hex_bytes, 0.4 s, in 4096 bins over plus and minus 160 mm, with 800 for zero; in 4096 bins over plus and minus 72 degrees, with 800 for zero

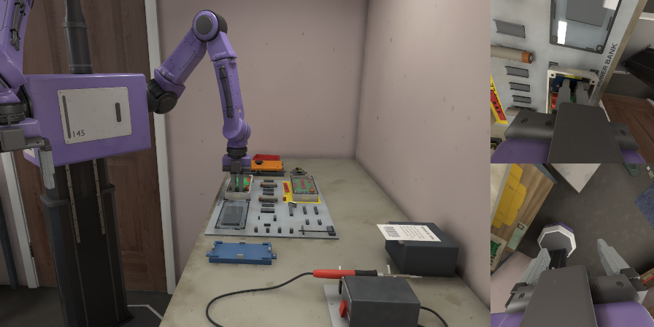R -418 210 588, 0 100 0, -70 0 -72, 94. L -29 408 1112, 0 100 0, -100 0 8, 13. Base. Camera 439, 0 27 96, 100 1 0

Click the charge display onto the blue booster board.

8008008008008008000008287946B57E882D81CDC9800800800
